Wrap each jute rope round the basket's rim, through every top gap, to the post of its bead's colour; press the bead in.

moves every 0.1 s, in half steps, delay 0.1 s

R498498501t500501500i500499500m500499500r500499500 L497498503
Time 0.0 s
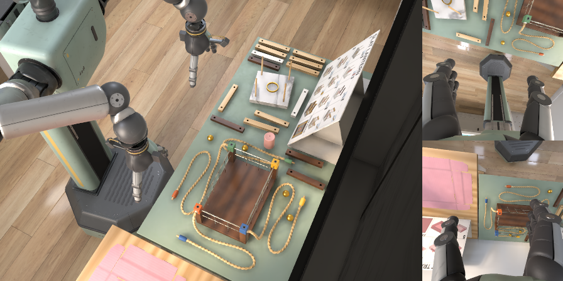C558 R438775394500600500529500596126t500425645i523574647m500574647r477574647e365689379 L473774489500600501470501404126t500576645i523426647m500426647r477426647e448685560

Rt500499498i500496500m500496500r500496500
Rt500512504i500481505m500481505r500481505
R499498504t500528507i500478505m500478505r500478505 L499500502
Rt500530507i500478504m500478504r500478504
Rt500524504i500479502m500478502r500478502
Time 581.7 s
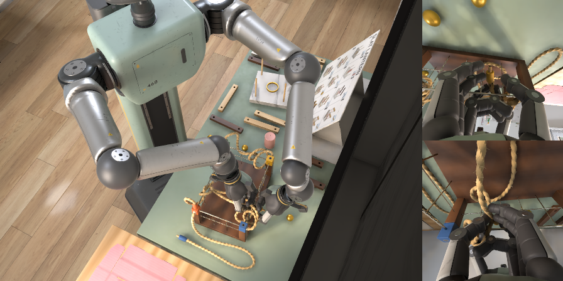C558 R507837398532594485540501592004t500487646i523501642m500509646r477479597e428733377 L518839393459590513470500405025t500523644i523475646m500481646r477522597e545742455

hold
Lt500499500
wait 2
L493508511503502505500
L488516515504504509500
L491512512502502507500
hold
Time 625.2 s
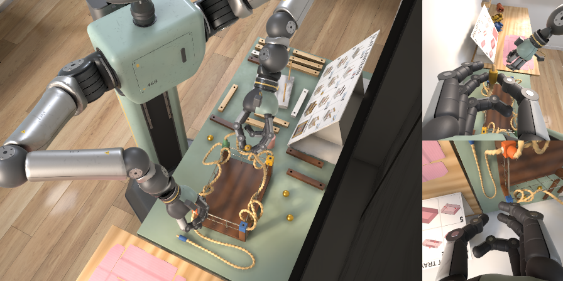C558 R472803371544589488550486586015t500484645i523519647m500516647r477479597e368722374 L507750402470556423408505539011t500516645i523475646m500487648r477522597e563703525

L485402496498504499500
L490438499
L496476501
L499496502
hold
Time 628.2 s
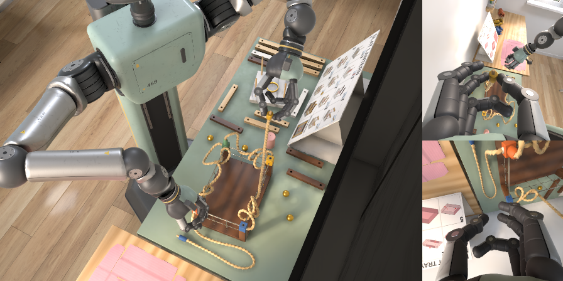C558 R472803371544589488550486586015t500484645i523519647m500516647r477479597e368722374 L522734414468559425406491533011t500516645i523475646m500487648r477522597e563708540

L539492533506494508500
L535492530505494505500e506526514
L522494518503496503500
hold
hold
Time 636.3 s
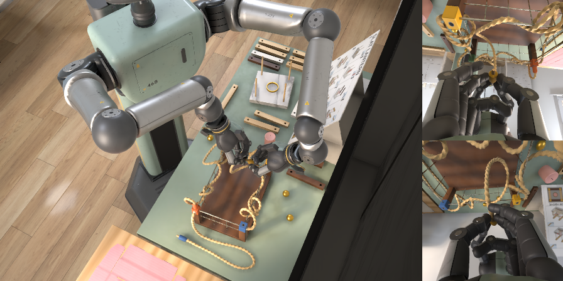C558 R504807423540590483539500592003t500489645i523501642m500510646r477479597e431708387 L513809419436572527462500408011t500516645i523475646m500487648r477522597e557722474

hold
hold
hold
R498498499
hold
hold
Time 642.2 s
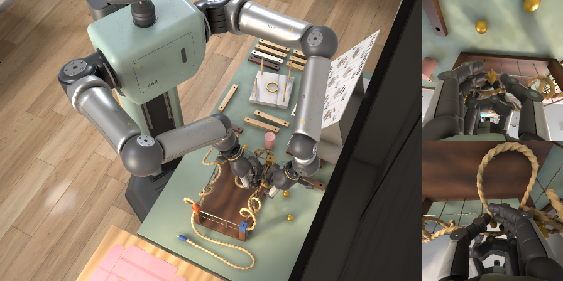C558 R515839419545587482536501593003t500488645i523501642m500509646r477479597e442733385 L526838414463592516461501408027t500523645i523475646m500479647r477522597e557732469

L490506508496494493500
hold
hold
hold
hold
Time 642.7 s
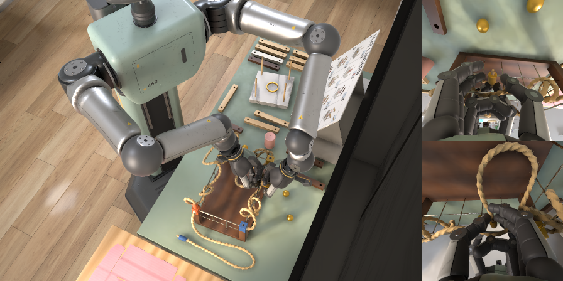C558 R515839419545587482536501593003t500488645i523501642m500509646r477479597e442733385 L525839415466593513464500407027t500523645i523475646m500479647r477522597e559733472

hold
Lt500493500m500505501
Lm500507499
Lm500508499
Lm500509498
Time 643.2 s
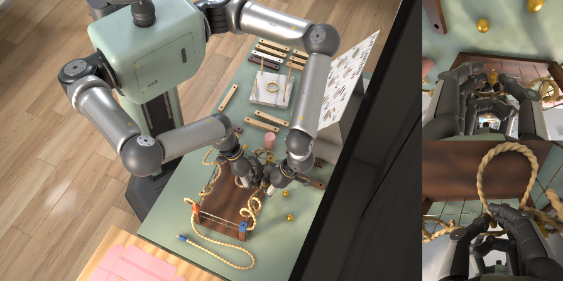C558 R515839419545587482536501593003t500488645i523501642m500509646r477479597e442733385 L525839415466593513464500407015t500518645i523475646m500485647r477522597e559733472

R498498501 Lm500508498
Lt500498500m500508498
Lt500497499m500508498
Lt500495498
Lt500493497
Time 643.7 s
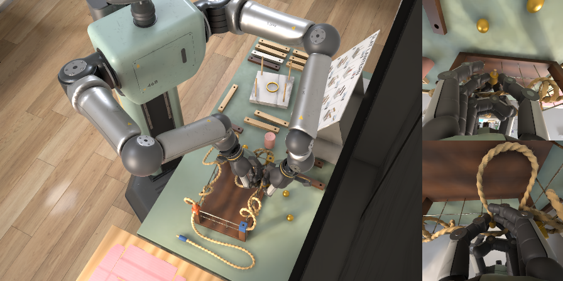C558 R515839419545587482536501593003t500488645i523501642m500509646r477479597e442733385 L525839415466593513464500407012t500518646i523475646m500488647r477522597e559733472

Lt500492497
Lt500491496
hold
Rt500495499i500512504m500507500
Ri500515504
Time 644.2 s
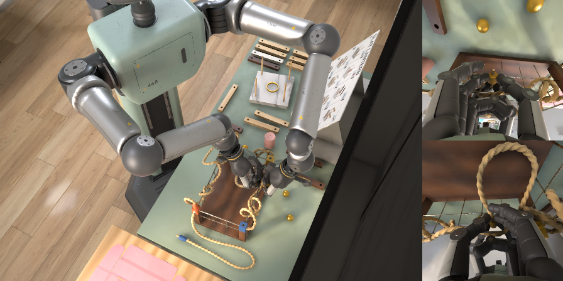C558 R515839419545587482536501593003t500488645i523501642m500509646r477479597e442733385 L525839415466593513464500407011t500516644i523475646m500487647r477522597e559733472

Ri500515504
Rt500498500i500511502
hold
hold
hold
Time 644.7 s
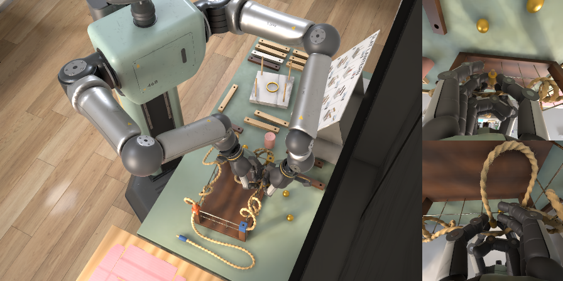C558 R515839419545587482536501593014t500484645i523519647m500516646r477479597e442733385 L525839415466593513464500407011t500515644i523475646m500486648r477522597e559733472

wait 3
R481482507e496480501 L509490496496500491500
R466462511e488466499 L521480493492500483500
R454444510501500502500 L522464496491500479500
R447434504503502505500 L517452498491500479500
R444426499502502507500 L513442499491500479500
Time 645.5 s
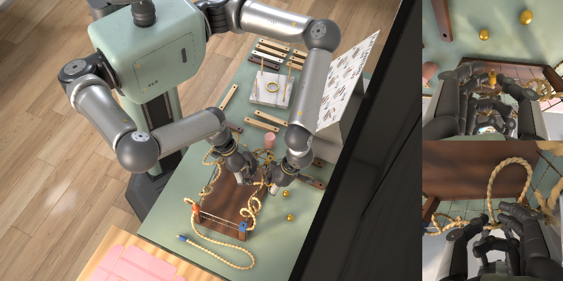C558 R509832420544588482536501593015t500484645i523520647m500516646r477479597e439727385 L529835414475597509464500407011t500515644i523475646m500486648r477522597e559728473

R444426499504502507500 L512440501494500478500
R444426499504504507500e446442493 L514440502492500477500
R447430498502504507500e445442495 L512438501490502476500
R461444498503502505500e455458498 L508426502484506469500
R475462499501500502500 L499418502476512460500
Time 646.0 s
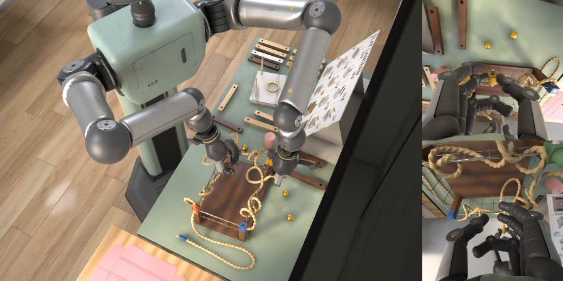C558 R495812420539591484538500592015t500484645i523520647m500516646r477479597e425711383 L533820413496600500464499407011t500515644i523475646m500486648r477522597e557716478

R484474498 L495414503472516453500
R490482497 L495414503470518450500
R496490499 L498418501467520445500e451432503
R498496501 L500428500467520445500e446440493
L507432498478512465500e467456507
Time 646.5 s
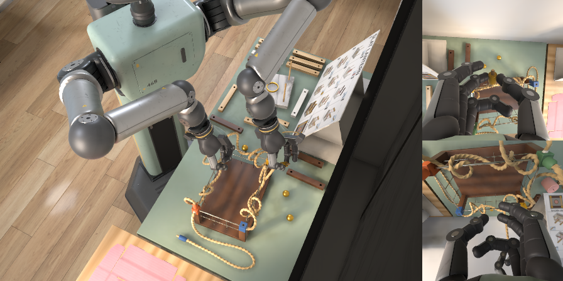C558 R491806419538591484538500592015t500484645i523520647m500516646r477479597e419707382 L534797413536589471448494415011t500515644i523475646m500486648r477522597e549697483

L516434496493504488500e494472529
L524436496e505480541
L524440496500500500500e506484539
L513460497
hold
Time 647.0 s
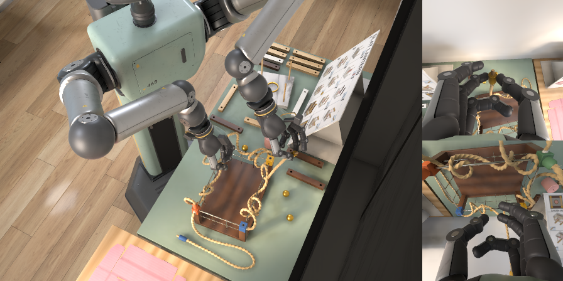C558 R491806419538591484538500592015t500484645i523520647m500516646r477479597e419707383 L539779411547579461442494419011t500515644i523475646m500486648r477522597e545689490

hold
hold
hold
hold
L497498503
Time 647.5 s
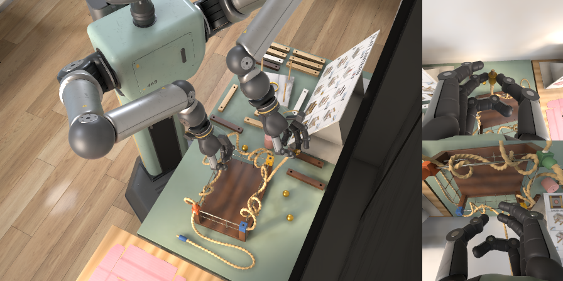C558 R491806419538591484538500592015t500484645i523520647m500516646r477479597e419707383 L540777411547579461442494419011t500515644i523475646m500486648r477522597e545688491

L497498503
hold
hold
R508498517501500502500 L499492502
R516498533 L502486501
R519498543501500502500 L506482502e497492510
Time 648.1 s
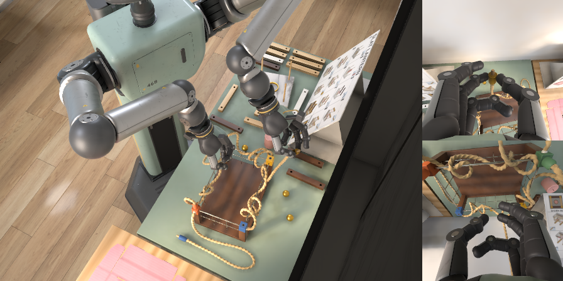C558 R491806420537592485538500593015t500484645i523520647m500516646r477479597e420706383 L540777411547579461442494419011t500515644i523475646m500486648r477522597e545688491

R519500543501500502500 L506482502e491486510
R518500540501500502500 L504482501e489484511
R517498536501500502500 L502484501e489486509
R511498522 L500488500e495492505
R502498509 Le498498499
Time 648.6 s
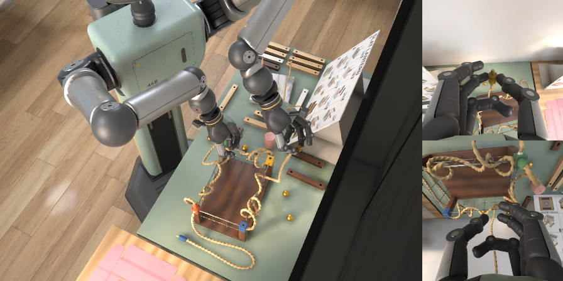C558 R497806431535593486538500592015t500484645i523520647m500516646r477479597e432705390 L542773411547579460442494419011t500515644i523475646m500486648r477522597e543684495

hold
hold
hold
hold
L504478499
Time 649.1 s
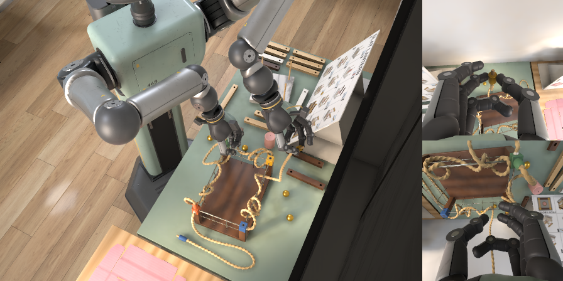C558 R498806432535593486538500592015t500484645i523520647m500516646r477479597e433705391 L542772411547579461442494419011t500515644i523475646m500486648r477522597e543684495

L511458497
L515450498
L513454497
L507468498
hold
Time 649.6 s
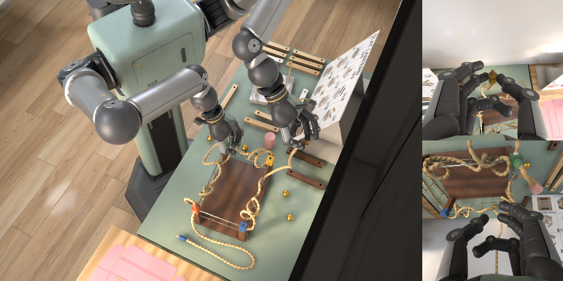C558 R498806432535593486538500593015t500484645i523520647m500516646r477479597e433705391 L545763410547579461442494419011t500515644i523475646m500486648r477522597e543682500

hold
hold
hold
hold
L498498501
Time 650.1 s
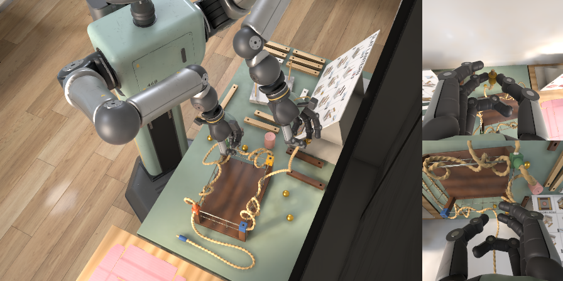C558 R498806432535593486538500592015t500484645i523520647m500516646r477479597e433705390 L545762410547579461442494419011t500515644i523475646m500486648r477522597e543682500

hold
hold
hold
hold
hold
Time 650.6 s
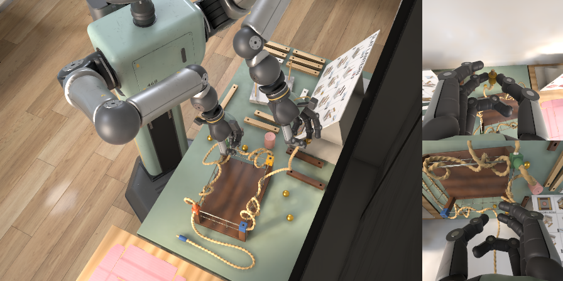C558 R498806432535593486538500593015t500484645i523520647m500516646r477479597e433705390 L545762410547579461442494419011t500515644i523475646m500486648r477522597e543682500

hold
R494498492501502498500 L491494502
R474494445504508493500 L461476506503500505500
R452490396509514488500 L427458509507498512500
R441488376510514486500e345530424 L407454508510498515500e458472493
R441490376509514488500e343534444 L396464509512498518500e448466494
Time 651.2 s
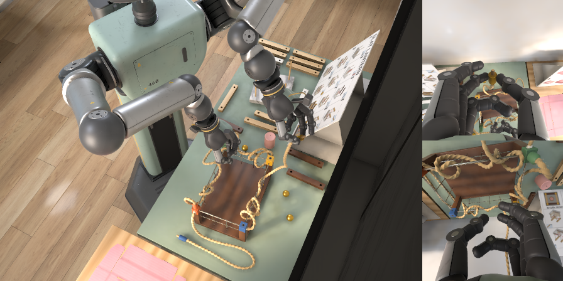C558 R494805421538592487543495590015t500484645i523520647m500516646r477479597e419708382 L539758411544582462443493418011t500515644i523475646m500486648r477522597e539679500

R451490391507512489500e361536464 L395482513516496525500e449470490
R461490408504508493500e386534479 L394502515520494532500e468488474
R471490424e415524491 L397530513524494542500e496514453
R479492440e440516498 L402558508529494552500e525538440
R484494458e461510500 L420584503534492559500
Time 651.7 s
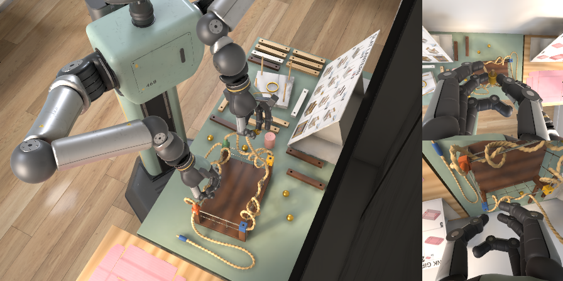C558 R481802392544589489550486586015t500484645i523520647m500516646r477479597e384716373 L509756414523595478448493415011t500515644i523475646m500486648r477522597e529675495

R490492475e479504500 L445600497535492561500
R499490496498502501500 L479616494535492561500
R504488516495500503500 L511622491532492557500
R509486534490500506500 L535620493527494547500
R513484543488500507500 L549612495522496539500
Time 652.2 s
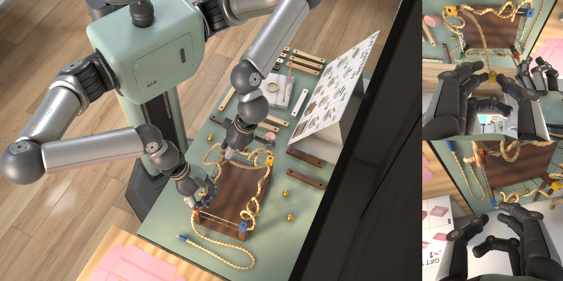C558 R478801387543589487550488586015t500484645i523520647m500516646r477479597e380716373 L496783413471595509458496409011t500515644i523475646m500486648r477522597e546698478

R512482547488500507500 L559604496518496532500
R510484546488500507500 L559594496513496527500
R506490531490500506500 L538558498508498515500
L512518501
hold
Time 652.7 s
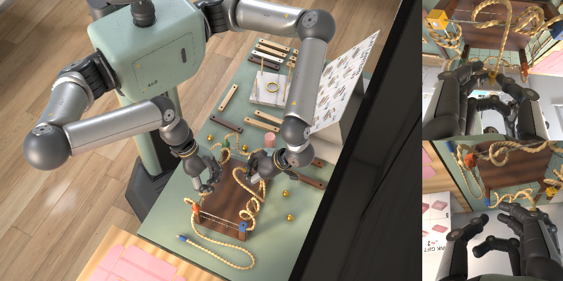C558 R482797397538590478550500586015t500484645i523520647m500516646r477479597e395707377 L509809412445581523461500408011t500515644i523475646m500486648r477522597e553718469

R496498501 L495496503498498499500
hold
hold
hold
hold
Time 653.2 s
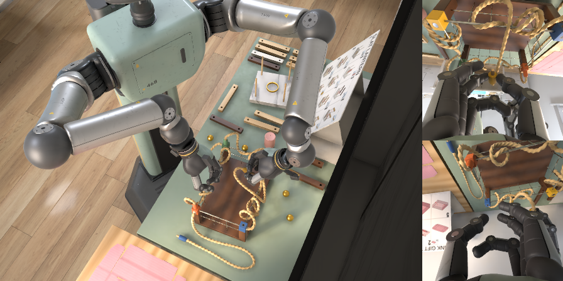C558 R482797397538590477550501586015t500484645i523520647m500516646r477479597e396707377 L509808412445581522462500407011t500515644i523475646m500486648r477522597e553719470

R499498504
hold
hold
hold
R520508534500492500500e532498505
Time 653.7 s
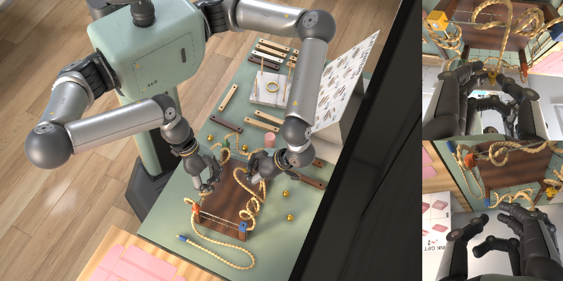C558 R482797397538590478550501586015t500484645i523520647m500516646r477479597e396706377 L509808412445581522462500407011t500515644i523475646m500486648r477522597e553719470

R537516568500482500500e565496512
R544520583500478500500e577500515
R545520579500480500500
R545524556500486500500
R544526529
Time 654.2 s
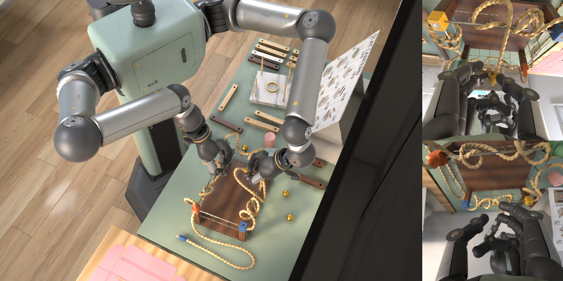C558 R492802414540590484537501593015t500484645i523520647m500516646r477479597e411706380 L510808412445581522462499407011t500515644i523475646m500486648r477522597e553719470

R537526508
R528520497
R514510495
R502502501
hold
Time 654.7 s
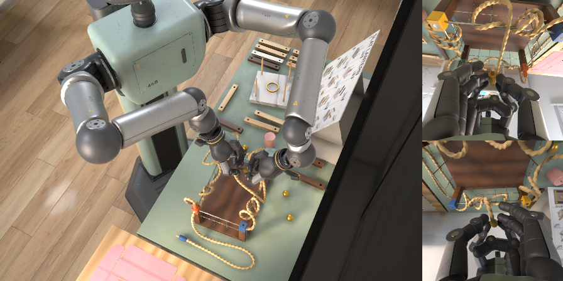C558 R500807415541590484535500593015t500484645i523520647m500516646r477479597e422710382 L510809411445581522462500407011t500515644i523475646m500486648r477522597e553719470

hold
hold
hold
R498498499
hold
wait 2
